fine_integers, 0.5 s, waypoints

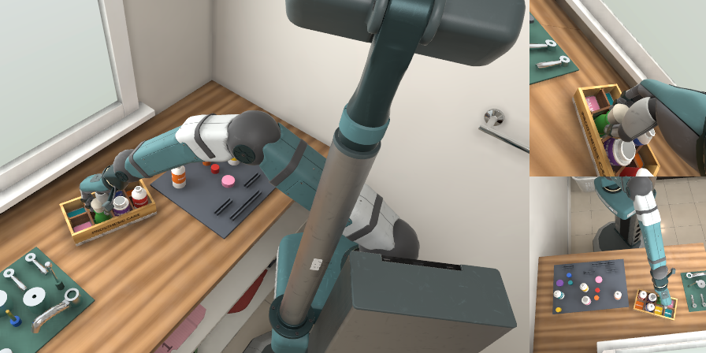R 242 679 79, -4 2 -100, 33 94 0, 23, tips 15 25 124, 25 64 126, 6 63 125. Base. Camera -402 282 1013, 67 -3 -75, 8 -99 11
24225,67926,7944,-5267,-30565,-170,2320,1454,2529,12429,2460,6366,12622,642,6331,12493,0,0,0

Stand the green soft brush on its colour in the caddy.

24240,67977,6494,-5270,-30587,-187,845,1579,3682,12155,2316,5586,12418,627,5939,12334,14,0,3
